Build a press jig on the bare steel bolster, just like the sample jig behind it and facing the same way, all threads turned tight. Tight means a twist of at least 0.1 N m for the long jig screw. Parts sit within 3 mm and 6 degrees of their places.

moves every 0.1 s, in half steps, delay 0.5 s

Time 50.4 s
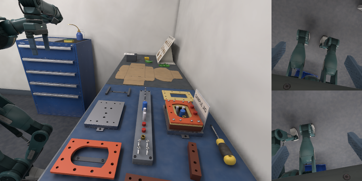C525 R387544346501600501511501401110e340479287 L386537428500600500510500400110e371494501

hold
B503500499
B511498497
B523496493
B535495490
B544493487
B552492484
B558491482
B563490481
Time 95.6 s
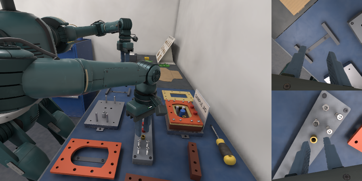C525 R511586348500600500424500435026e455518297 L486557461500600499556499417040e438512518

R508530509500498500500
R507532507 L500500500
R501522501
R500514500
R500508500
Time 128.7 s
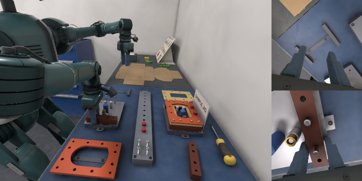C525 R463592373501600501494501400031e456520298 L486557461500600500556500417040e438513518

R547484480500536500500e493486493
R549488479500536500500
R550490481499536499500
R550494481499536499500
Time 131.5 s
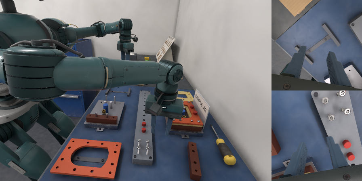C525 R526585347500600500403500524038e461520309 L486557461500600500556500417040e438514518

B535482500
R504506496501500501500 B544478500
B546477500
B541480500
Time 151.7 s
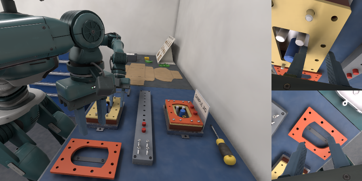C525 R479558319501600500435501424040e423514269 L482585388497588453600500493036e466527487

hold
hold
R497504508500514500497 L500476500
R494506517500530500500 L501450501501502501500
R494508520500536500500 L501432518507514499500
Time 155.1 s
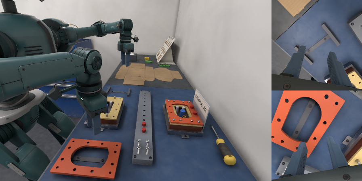C525 R472578340500600500439500579037e434518274 L487557460500600500554500416042e439513518

R500522503500536500500
R500522503500536500500
R499522501500536500500
R499520501500532500500
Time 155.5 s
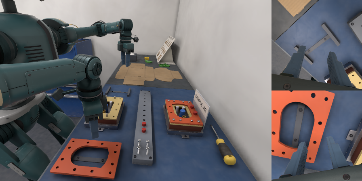C525 R471582342500600500463500593037e435519275 L487557460500600500554500416042e439513518

R500512500500520500500
hold
hold
hold
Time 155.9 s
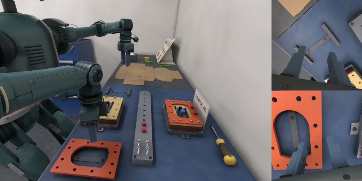C525 R471587342500600500491500600037e436522276 L487557460500600500554500416042e439513518

R499512499
R499526496500500497500
R500526497
R500518500
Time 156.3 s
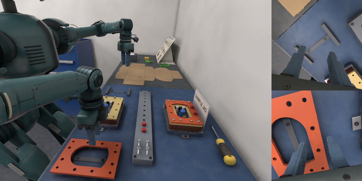C525 R471590342500600500507500600037e436523276 L487557460500600500554500416042e439513518

R500510500
R500508500
hold
hold
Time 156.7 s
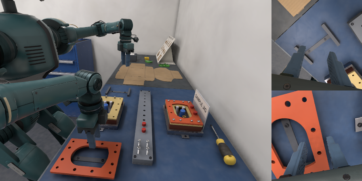C525 R471593342501600501507499600037e436525276 L487557460500600500554500416042e439513518

R500500500500500500463
hold
hold
hold
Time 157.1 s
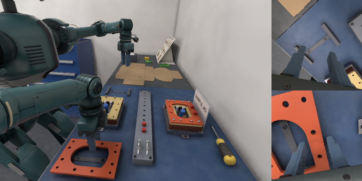C525 R471595342501600500507499600037e436526276 L487557460500600500554500416042e439513518

hold
hold
hold
hold
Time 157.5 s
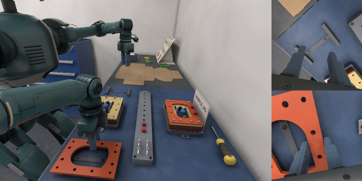C525 R471595342501600501506499600025e436526276 L487557460500600500554500416042e439513518

R499480501500496500500
R498460504500490500500e501474499
R498454513500478500500e508476506
R494460522499468501500e515484510
R492468532499462501500e525484518
R490474536500462500500
R491478541500462500500
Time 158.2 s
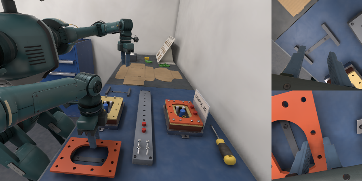C525 R471593342501600501504499600025e436525276 L487557460500600500554500416042e439513518

R490480542500464500500
R490484542500464500500
R490486542500464500500
R490488545500462500500
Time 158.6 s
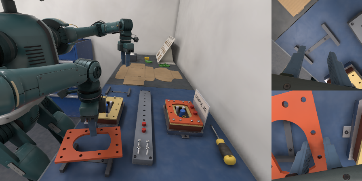C525 R469585347501600501480500598025e439521278 L487557460500600500554500416042e439513518

R490488545500464500500
R490490545500464500500
R490492542500464500500
R490494545500462500500
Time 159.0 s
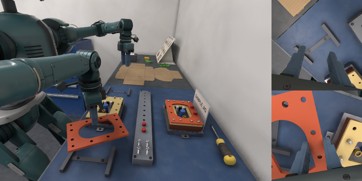C525 R467581357501600501454499589025e445519283 L487557460500600500554500416042e439513518

R490494545500462500500e527488541
R488496546500464500500e526490539
R488496546500464500500
R490498545500464500500
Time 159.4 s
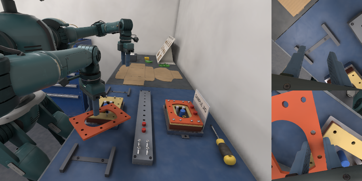C525 R465579367500600501431499572025e451518291 L487557460500600500554500416042e439513518

R490498545501462499500
R490502545501462499500
R490506545500464500500
R490512539500466500500
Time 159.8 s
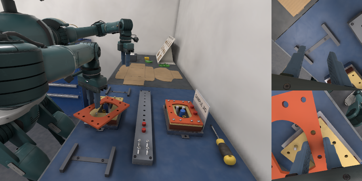C525 R462578377500600501414499550025e457517299 L486557460500600500554500416042e439513518

R492514529501470499500
R497510517501482499500
hold
hold
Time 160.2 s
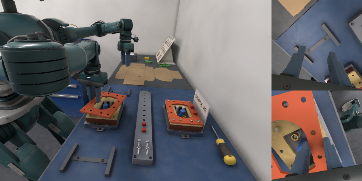C525 R460578387500600502403499524025e462517309 L487557460500600500554500416042e439513518

hold
R500508500
R501516499500502500500
R501516499
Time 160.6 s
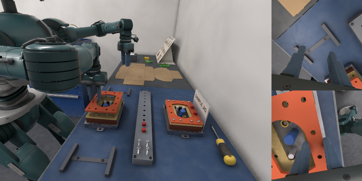C525 R459580392500600502400500506025e464519316 L487557460500600500554500416042e439513518

R501512499
R500516500
R500520500
R500512500
hold
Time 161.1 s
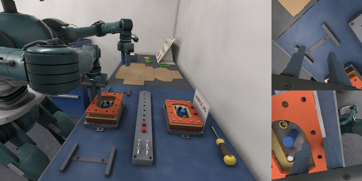C525 R459582392499600502400499507025e464520316 L487557460500600500554500416042e439513518

R500500500
hold
R500500500500500500510
R500500500500500500506
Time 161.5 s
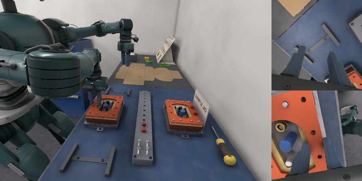C525 R459586392500600502400499507025e464522316 L487557460500600500554500416042e439513518

hold
hold
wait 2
R500480500
R506462497500498500500
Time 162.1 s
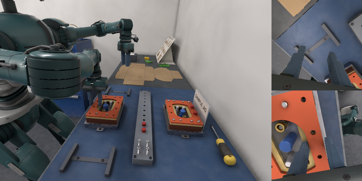C525 R459586392500600502400500507033e464522316 L487557460500600500554500416042e439513518

R532462487500486500500
R559472472499474501496
R576484464499468501500
R585494462500466500500
R586500461500466500500
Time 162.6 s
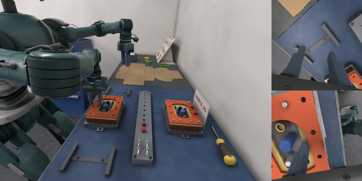C525 R459585392500600502400500507031e464522316 L487557460500600500554500416042e439513518

R585502462499466499500
R586506461500466497500
R586510461500466497500
R586512461500466500500e503502506
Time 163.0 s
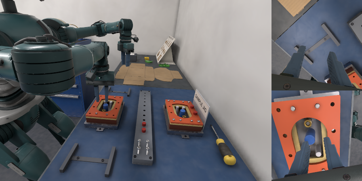C525 R470578387499600501400499491027e463518311 L487557460500600500554500416042e439513518

R583514463500466500500e505502512
R576518467500468497500
R565522473500472497500
R546524479499478499500
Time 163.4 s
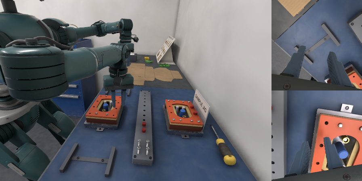C525 R489579378500600501406500466027e461519307 L487557460500600500554500416042e439513518

R527524488499484499500
R512516495
hold
hold
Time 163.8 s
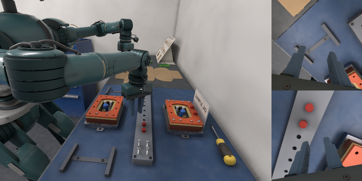C525 R507582370500600501417500444027e462521309 L487557460500600500554500416042e439513518

hold
R501510501
R501520501501498501500
R500526500
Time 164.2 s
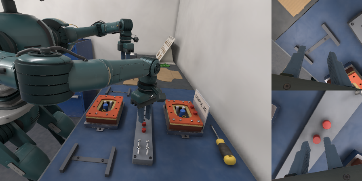C525 R514587367500600500425500434027e463523311 L487557460500600500554500416042e439513518

R500522500
R500516500
R500508500
R500504500
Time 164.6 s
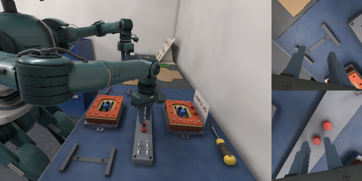C525 R514589367500600500425500434027e463523311 L486557460500600500554500416042e439513518

hold
R500500500500500500473
hold
hold
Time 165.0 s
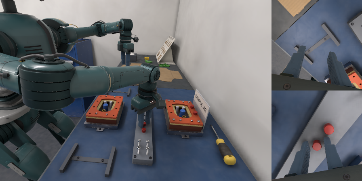C525 R514593367500600501425500434027e463526312 L487557460500600500554500416042e439513518

hold
hold
hold
hold
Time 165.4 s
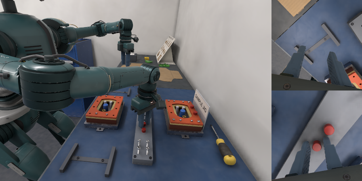C525 R514593367500600501425500434021e463526312 L487557460500600500554500416042e439513518

hold
R500478500
R496454504
R480440519
R463438537
R446450553
R434466567
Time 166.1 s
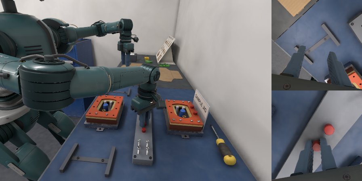C525 R514593367500600501425500434014e463526312 L487557460500600500554500416042e439513518

R427482574
R427490574
R433500568
R441508557
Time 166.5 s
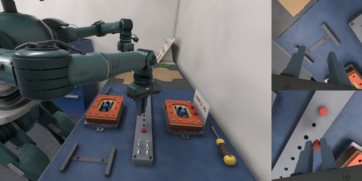C525 R508580372500600501425501434014e463520311 L487557460500600500554500416042e439513518

R457516542
R474518527
R487514512
hold
